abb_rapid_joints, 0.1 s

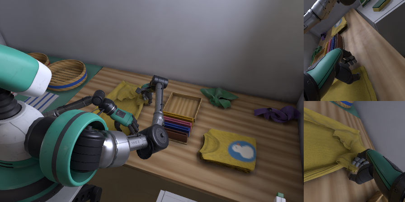R joints 52 24 -35 64 62 -64 -35, 637 -149 856, 3 3 -100, 66 75 4, 30, tips 15 24 125, 21 69 125, 4 69 125, -13 70 122, -27 72 109. L joints 41 9 -57 97 53 -71 -25, 377 -148 857, 0 -7 -100, -6 100 -7, 34, tips 15 -22 124, 21 -71 125, 4 -72 125, -13 -72 122, -28 -74 109. Torso joints 274. Base. Camera -257 -536 1680, 71 29 -65, 35 -94 -3
T_ROB_R: MoveAbsJ [52.4,23.6,-34.5,64.3,61.7,-64.1,-35.2], vmax, fine, tool0;
T_ROB_R: g_MoveTo 29.7;
T_ROB_R: Set_thumb [15.1,24.4,124.6];
T_ROB_R: Set_index [21.1,68.7,125.3];
T_ROB_R: Set_middle [3.9,69.4,125.4];
T_ROB_R: Set_ring [-12.6,69.7,121.7];
T_ROB_R: Set_little [-27.2,71.5,109.4];
T_ROB_L: MoveAbsJ [41.4,9.4,-57.1,97.2,53.3,-70.6,-24.8], vmax, fine, tool0;
T_ROB_L: g_MoveTo 34.1;
T_ROB_L: Set_thumb [14.9,-22.5,124.0];
T_ROB_L: Set_index [20.8,-71.4,125.4];
T_ROB_L: Set_middle [4.3,-71.6,125.3];
T_ROB_L: Set_ring [-12.6,-72.0,122.1];
T_ROB_L: Set_little [-27.6,-74.1,109.3];
Set_torso [273.8];
Set_base [0.0,0.0,0.0];

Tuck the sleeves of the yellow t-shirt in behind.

T_ROB_R: MoveAbsJ [52.6,23.3,-34.7,63.3,61.6,-64.0,-35.5], vmax, fine, tool0;
T_ROB_R: g_MoveTo 30.2;
T_ROB_R: Set_thumb [15.0,23.9,124.6];
T_ROB_R: Set_index [21.2,69.4,125.6];
T_ROB_R: Set_middle [4.0,69.4,125.7];
T_ROB_R: Set_ring [-12.6,69.8,121.7];
T_ROB_R: Set_little [-27.2,71.7,109.4];
T_ROB_L: MoveAbsJ [41.4,9.2,-57.2,96.5,53.3,-70.2,-25.1], vmax, fine, tool0;
T_ROB_L: Set_thumb [15.2,-22.0,124.1];
T_ROB_L: Set_index [20.7,-71.9,125.2];
T_ROB_L: Set_middle [4.5,-72.0,125.3];
T_ROB_L: Set_ring [-12.8,-71.7,122.1];
T_ROB_L: Set_little [-27.3,-73.7,109.2];
